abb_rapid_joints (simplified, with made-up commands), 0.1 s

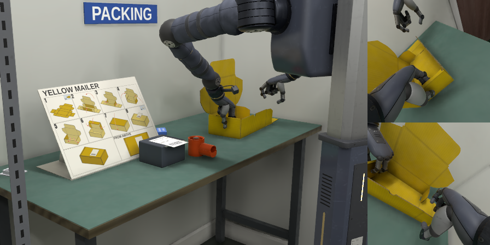R joints 76 59 -109 102 33 -22 55, 558 -227 128, 15 9 -98, 87 46 18, 35, tips 16 11 115, 15 79 112, 6 44 74, -10 40 67, -21 39 59. L joints 79 23 -122 84 77 -18 4, 521 25 50, 2 4 -100, -41 91 3, 3, tips 16 -37 123, 22 -55 122, 6 -54 121, -10 -43 56, -22 -42 51. Torso joints 761. Base. Camera -992 973 486, 87 -43 -23, -44 -90 0
T_ROB_R: MoveAbsJ [76.4,58.6,-109.0,102.3,32.6,-22.0,54.9], v10, fine, tool0;
T_ROB_R: g_MoveTo 35.2;
T_ROB_R: Set_thumb [15.5,11.1,115.1];
T_ROB_R: Set_index [15.2,79.0,111.6];
T_ROB_R: Set_middle [5.8,43.6,74.3];
T_ROB_R: Set_ring [-9.9,39.9,66.6];
T_ROB_R: Set_little [-21.0,38.9,59.3];
T_ROB_L: MoveAbsJ [79.5,23.2,-122.0,84.3,77.3,-18.0,4.0], v10, fine, tool0;
T_ROB_L: g_MoveTo 3.2;
T_ROB_L: Set_thumb [16.5,-36.7,123.1];
T_ROB_L: Set_index [22.3,-55.5,122.4];
T_ROB_L: Set_middle [6.2,-54.3,121.1];
T_ROB_L: Set_ring [-10.2,-43.2,55.7];
T_ROB_L: Set_little [-22.4,-42.0,51.0];
Set_torso [761.0];
Set_base [0.0,0.0,0.0];

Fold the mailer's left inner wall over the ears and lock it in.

T_ROB_R: MoveAbsJ [64.8,63.0,-100.0,112.6,14.2,-30.7,68.5], v500, fine, tool0;
T_ROB_R: g_MoveTo 20.6;
T_ROB_R: Set_thumb [16.6,23.1,106.1];
T_ROB_R: Set_index [17.2,69.0,107.6];
T_ROB_R: Set_middle [5.8,43.6,74.2];
T_ROB_R: Set_ring [-10.0,40.0,66.4];
T_ROB_R: Set_little [-20.8,38.9,59.2];
T_ROB_L: MoveAbsJ [78.5,29.9,-121.1,88.0,87.9,-18.2,-13.8], v300, fine, tool0;
T_ROB_L: g_MoveTo 0.5;
T_ROB_L: Set_thumb [21.5,-74.7,102.1];
T_ROB_L: Set_index [20.3,-39.5,115.4];
T_ROB_L: Set_middle [5.1,-41.1,114.0];
T_ROB_L: Set_ring [-10.3,-42.8,55.7];
T_ROB_L: Set_little [-22.0,-42.1,51.1];
Set_torso [760.1];
